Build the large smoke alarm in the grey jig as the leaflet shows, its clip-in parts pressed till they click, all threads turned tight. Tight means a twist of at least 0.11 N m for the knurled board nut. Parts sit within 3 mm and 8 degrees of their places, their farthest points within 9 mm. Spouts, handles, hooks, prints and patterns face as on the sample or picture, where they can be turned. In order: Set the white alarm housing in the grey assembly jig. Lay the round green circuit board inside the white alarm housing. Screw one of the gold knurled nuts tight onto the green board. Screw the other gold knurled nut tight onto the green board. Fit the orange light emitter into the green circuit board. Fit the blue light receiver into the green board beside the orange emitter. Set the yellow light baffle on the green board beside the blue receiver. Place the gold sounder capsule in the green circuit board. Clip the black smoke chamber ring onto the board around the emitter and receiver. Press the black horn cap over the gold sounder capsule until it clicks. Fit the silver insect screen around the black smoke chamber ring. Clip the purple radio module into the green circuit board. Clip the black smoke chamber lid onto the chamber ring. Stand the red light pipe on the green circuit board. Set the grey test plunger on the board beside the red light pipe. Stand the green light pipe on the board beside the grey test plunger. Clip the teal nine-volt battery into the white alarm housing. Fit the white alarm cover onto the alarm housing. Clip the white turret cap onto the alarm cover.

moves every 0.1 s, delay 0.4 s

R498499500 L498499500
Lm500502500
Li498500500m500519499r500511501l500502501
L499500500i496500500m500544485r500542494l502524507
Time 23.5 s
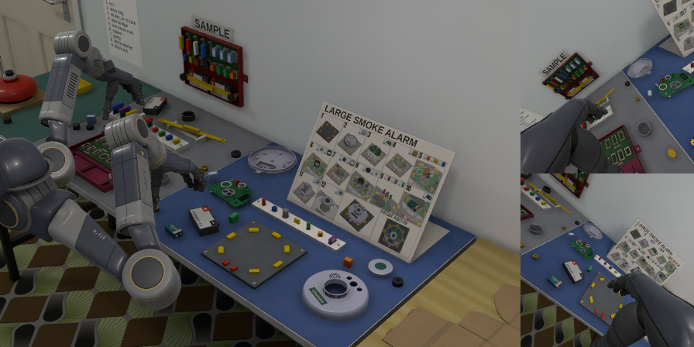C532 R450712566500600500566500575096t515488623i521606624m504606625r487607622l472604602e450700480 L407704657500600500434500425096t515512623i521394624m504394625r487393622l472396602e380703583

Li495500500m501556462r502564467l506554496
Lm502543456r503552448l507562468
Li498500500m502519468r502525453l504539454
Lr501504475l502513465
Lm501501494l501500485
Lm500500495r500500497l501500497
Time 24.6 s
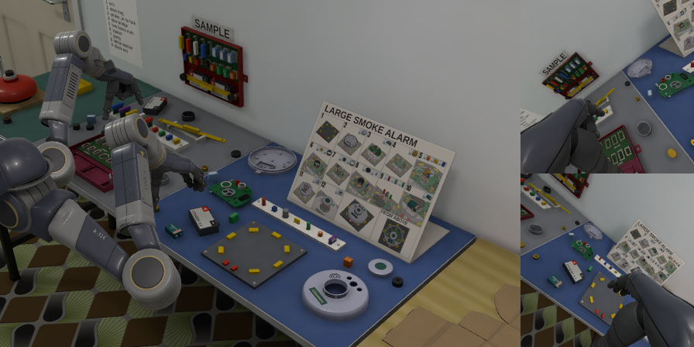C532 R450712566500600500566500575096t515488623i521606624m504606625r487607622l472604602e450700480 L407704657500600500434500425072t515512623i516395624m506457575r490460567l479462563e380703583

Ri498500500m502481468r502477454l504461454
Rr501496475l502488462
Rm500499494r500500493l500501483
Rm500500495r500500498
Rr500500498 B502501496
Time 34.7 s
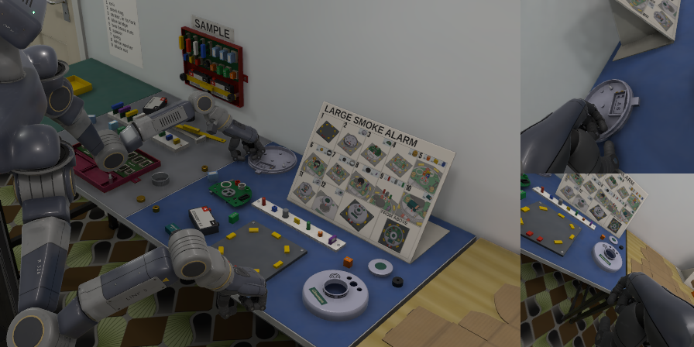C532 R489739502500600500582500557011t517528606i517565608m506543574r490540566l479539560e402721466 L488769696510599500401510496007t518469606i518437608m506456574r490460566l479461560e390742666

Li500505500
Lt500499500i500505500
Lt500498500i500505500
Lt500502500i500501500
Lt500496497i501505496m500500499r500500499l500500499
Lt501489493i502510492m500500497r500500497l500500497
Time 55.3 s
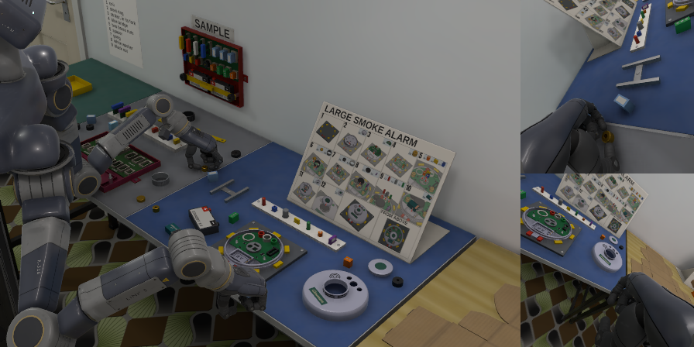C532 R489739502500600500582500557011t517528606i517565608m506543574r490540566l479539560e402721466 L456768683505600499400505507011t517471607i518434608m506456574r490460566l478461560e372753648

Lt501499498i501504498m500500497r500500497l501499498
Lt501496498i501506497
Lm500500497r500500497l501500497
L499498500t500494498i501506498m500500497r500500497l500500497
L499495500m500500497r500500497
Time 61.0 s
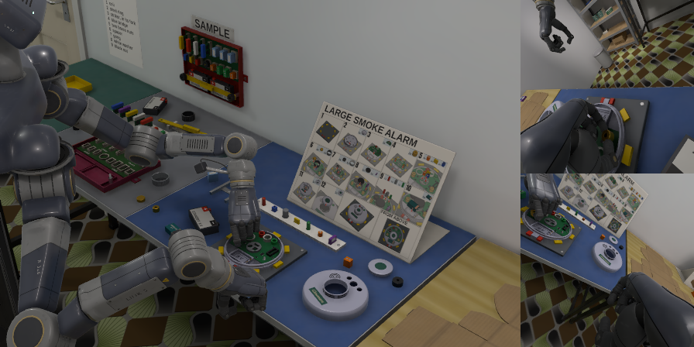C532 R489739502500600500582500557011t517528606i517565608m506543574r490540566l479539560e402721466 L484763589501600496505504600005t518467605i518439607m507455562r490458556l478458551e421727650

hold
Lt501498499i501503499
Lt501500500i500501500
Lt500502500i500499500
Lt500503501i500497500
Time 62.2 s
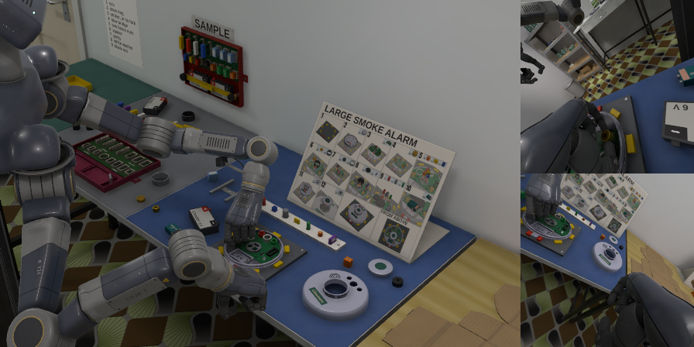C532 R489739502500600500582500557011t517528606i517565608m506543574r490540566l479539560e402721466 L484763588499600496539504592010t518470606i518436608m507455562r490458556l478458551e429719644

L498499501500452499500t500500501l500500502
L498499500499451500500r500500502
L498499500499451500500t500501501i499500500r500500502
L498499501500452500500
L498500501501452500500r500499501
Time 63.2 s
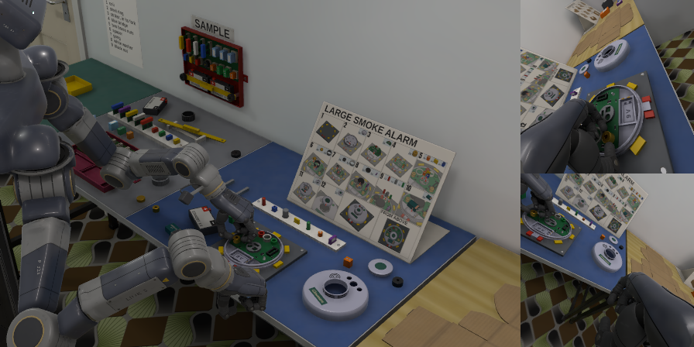C532 R489739502500600500582500557011t517528606i517565608m506543574r490540566l479539560e402721466 L484763590504600499403504523010t517471606i518436608m507456572r490460564l478461558e403744646

L500500501500554501500t502493495i501507495r500500497
L500500500500555500500m500500497l501500497
L500499499499555500500t500492497i501509497m500500497r500500497
L500499499499555501500m500500497r500500497l501500498
L499500499500556501500m500500497l500500498
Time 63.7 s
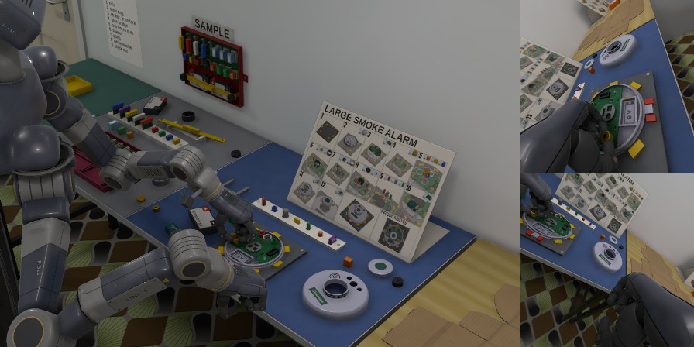C532 R489739502500600500582500557011t517528606i517565608m506543574r490540566l479539560e402721466 L484763589504600500405504532005t518467606i518439607m507456573r490460565l479461558e403744644

L499500499500556501500t500491496i502508496m500500497r500500497l500500498
L498500499499556501500
L498500499499553501500t500495498i501504498m500500499r500500499
L498500499500548501500t500501500i499500500m500500502r500500501l500500501
L497500499500542500500t500502500i499499500m500500502
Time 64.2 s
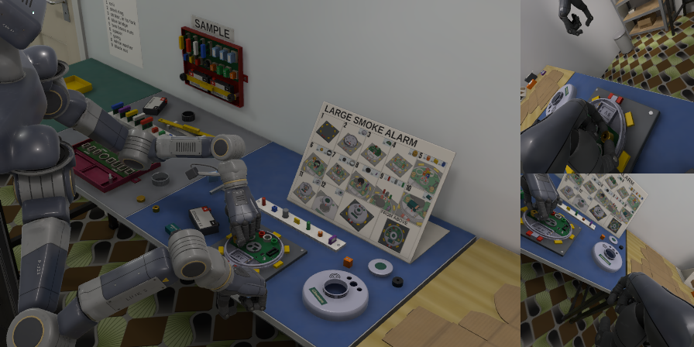C532 R489739502500600500582500557011t517528606i517565608m506543574r490540566l479539560e402721466 L484763589501600497479503598004t519467606i518440608m507456568r490460561l479460555e414734653

L497499499499526500500t500503500i499497500
L498498500500510500500t500503500r500500501
hold
Li500498500l501500501
L498500501500496500500t499500500m500500503r500500502l500500502
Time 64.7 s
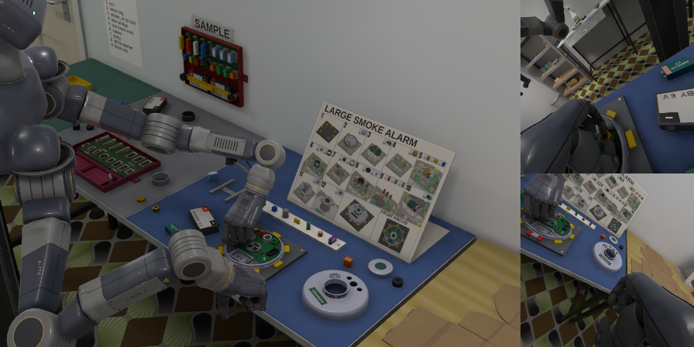C532 R489740502500600500582500557011t517528606i517565608m506543574r490540566l479539560e402721466 L484763588497600497561504579006t519469606i518439608m507456568r491460560l479460555e433713638

L499500501500481500500m500500504r500499503l500501502
L499500501500465500500m500500505r499499503l500501502e479529535
L499499502500455499500r500500502l500500502
L498499502500450499500r500500502
L499499502499447500500l500500502
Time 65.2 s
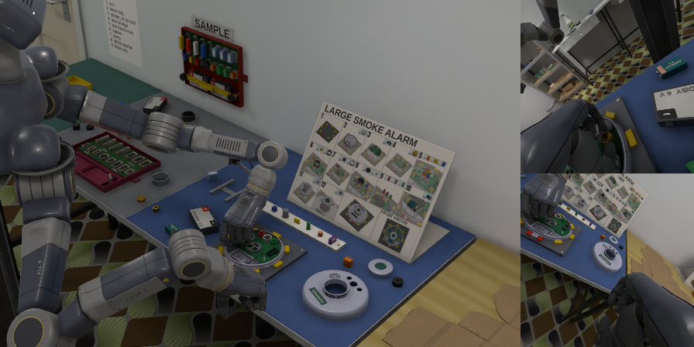C532 R489739502500600500582500557011t517528606i517565608m506543574r490540566l479539560e402721466 L484763588497600497560504580010t518471606i518435608m507456570r491460562l479460556e435711636

L499498501499445500500
L498499500500445499500t500500501
L498499500500446499500
L498499501500446499500
L497500500500445500500
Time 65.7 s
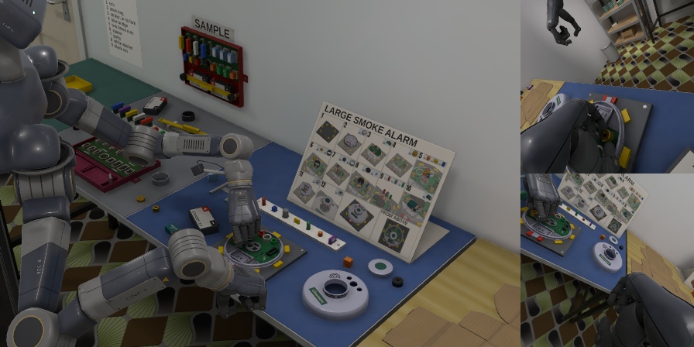C532 R489739502500600500582500557011t517528606i517565608m506543574r490540566l479539560e402721466 L484763589501600497475503597010t518471606i518435608m507456574r490459565l478461559e418730653

L497500500500445500500t500495500i500505500
L498500501501445500500e512500473
L499499501501469499500
L499500500501513499500t500500499i500501499
L499501501501544501500t501496497i501504497m500500498r500500498l501499498
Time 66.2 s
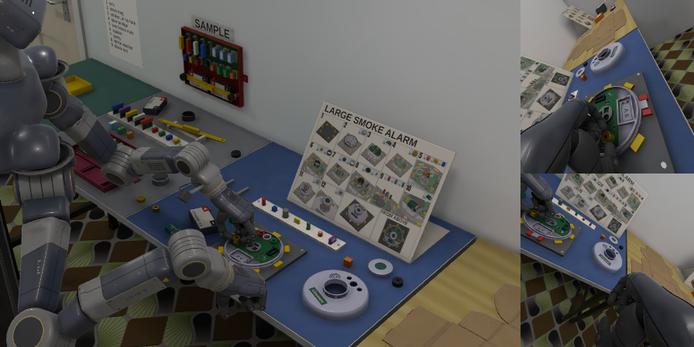C532 R489739502500600500582500557011t517528606i517565608m506543574r490540566l479539560e402721466 L483763589503600498404504528010t518470606i518435608m507456574r490459566l478461560e403743648

L500500501501554501500t501493495i501507495m500500497r500500497
L500500500500555500500l501499497e510485526
L500500499500556500500t500492497i501509496m500500497r500500497l501500497
L500500499500556501500m500500497r500500497
L499500499500556501500m500500497l500500498
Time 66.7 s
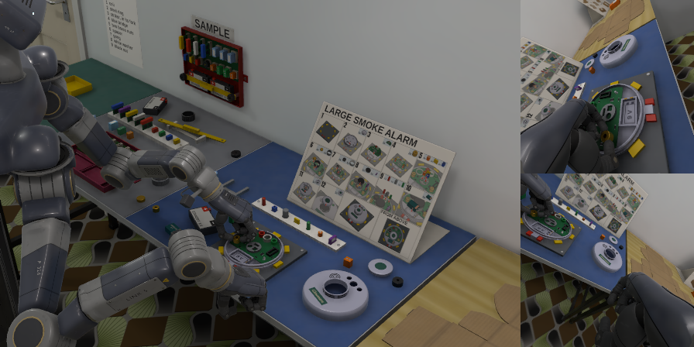C532 R489739502500600500582500557011t517528606i517565608m506543574r490540566l479539560e402721466 L483763590504600499405504532005t518467606i518439607m507456573r490459565l479461559e403744646

L498500499499556501500m500500497r499500497l500500498
L498500499499556501500m500500497l500500498
L498500499500553501500t500496498i501504498m500500499r500500499l500500499
L497500499500549501500t501500500i500501500m500500502r501500502l500500501
L497499499500540501500t500502500i500499500r501500502
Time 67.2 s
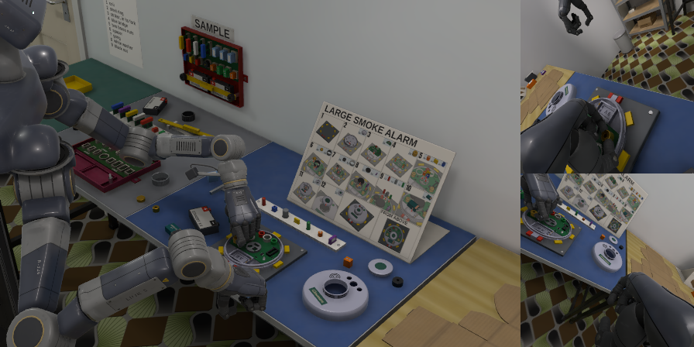C532 R489739502500600500582500557011t517528606i517565608m506543574r490540566l479539560e402721466 L484763589501600497479503598004t518466606i518439607m507456568r491459560l479460555e415732655

L498499500499508500500t500503500i500497500
L499499501500474499500
L498499503500456499500e471535538
L498498502500449500500m500500502r499500502l500500502
L499499501500446500500t499501500m500500503
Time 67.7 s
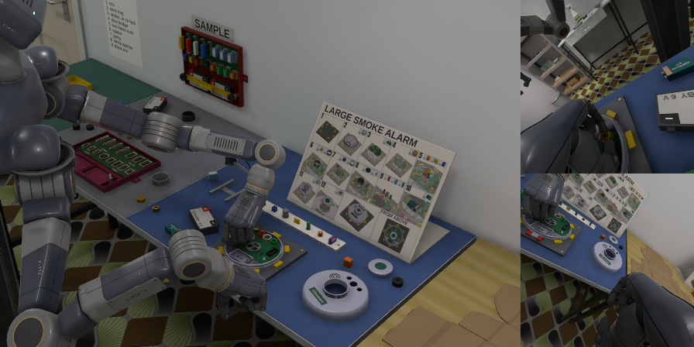C532 R489740502500600500582500557011t517528606i517565608m506543574r490540566l479539560e402721466 L484763588497600498558504581006t519468606i518438607m507456568r491460561l479460555e434713639

L499499500500446499500
L498498500499446499500t500501501r500500501l500500501
L498498500499447499500r500500501
L498499501500447499500
L498500501500446500500m500500501r500500501l501500501
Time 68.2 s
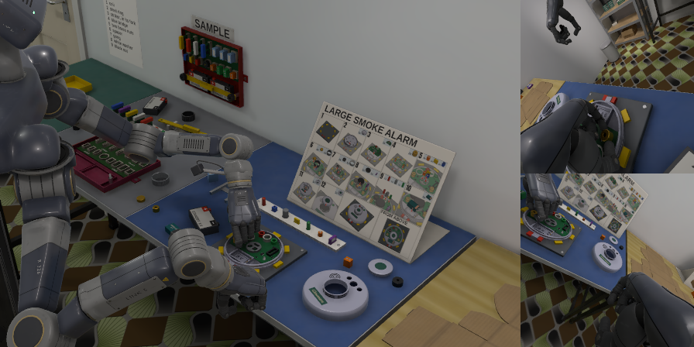C532 R489739502500600500582500557011t517528606i517565608m506543574r490540566l479539560e402721466 L484763589501600498475503597009t518470605i518436607m507456571r490460562l479460557e418729654

L498500501500446500500t499495501i500504501m499500503r500500503l501501502
L498500501501445500500
L498499500501465499500t499497500i500504500
L499500500501509500500t501500499i500501499e500498506
L500501501501542501500t501496497i501504497m500500498r500500498l500499498
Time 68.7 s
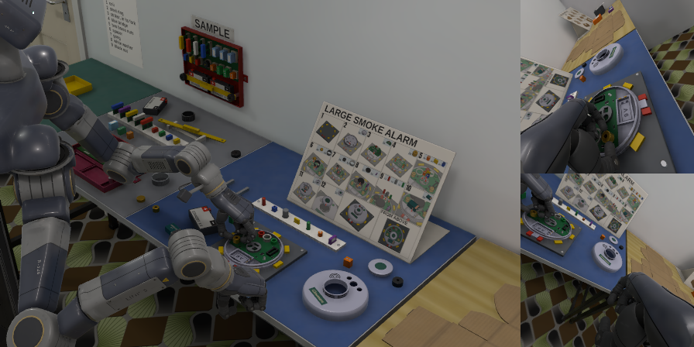C532 R489739502500600500582500557011t517528606i517565608m506543574r490540566l479539560e402721466 L483763590504600498405504530009t518470606i518436607m507456572r490460564l479460558e404742650

L500500501500553501500t501493496i501507496m500500497r500500497l500500497
L500500500500556500500t500492496i501508496
L500500499500556500500t501491496i502509496m500500497r500500497l501500497
L500500499500556500500m500500497r500500497
L499500499500556501500m500500497l501499498
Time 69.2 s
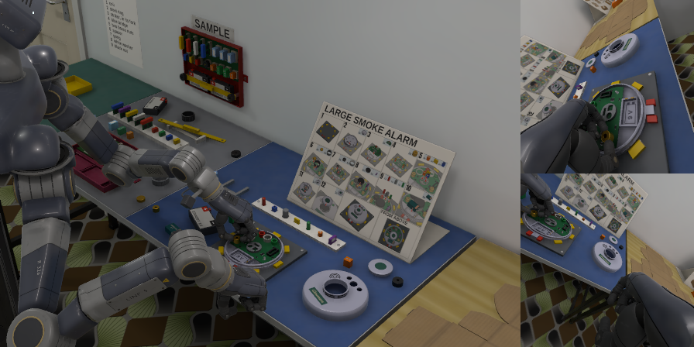C532 R489739502500600500582500557011t517528606i517565608m506543574r490540566l479539560e402721466 L483763590504600499405504530005t518467606i518438607m506456573r490460565l479461558e404743647

L499500499499556501500m500500497r500500497l500500498
L498500499499556501500m500500497l500500498
L498500499499553501500t500495498i500505498m500500499r500500499l500500499
L498500499499549501500t500499500i500501500m500500502r500500501l500500501
L498499499500543500500t500502500i500499500
